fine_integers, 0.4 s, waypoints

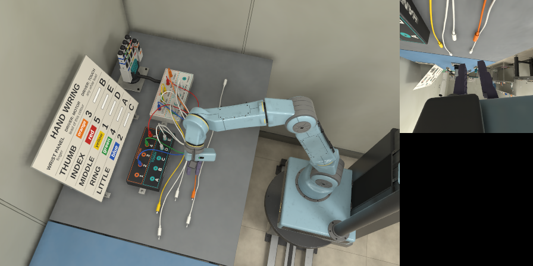R 581 186 109, 0 61 -79, -93 -29 -22, 20. Base. Camera 468 594 1296, 9 -43 -90, -97 -23 1
58069,18577,10876,-21134,14344,4948,1950,0,0,0

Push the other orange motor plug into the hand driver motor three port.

56832,19842,6744,-17798,16513,7718,1949,-1,-1,0
